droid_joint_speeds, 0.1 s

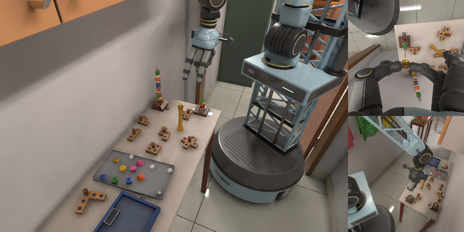R joints -5 -1 -18 135 0 44 -38, 455 -94 921, 4 -1 -100, 90 42 3, 15, tips 0 -21 158, 30 100 173, 0 17 160, -30 100 173. Torso joints 348. Base. Camera 1022 551 1357, -42 -65 -63, -84 55 -1

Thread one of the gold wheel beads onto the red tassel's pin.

[-0.04, 0.01, 0.04, 0.08, 0.00, -0.09, 0.08, 1.00, 0.000, 0.000, 0.000, 0.000, 0.000, 0.000, 0.000, 0.000, 0.000, 0.000, 0.000, 0.000, 0.000, 0.000, 0.000, 0.00]
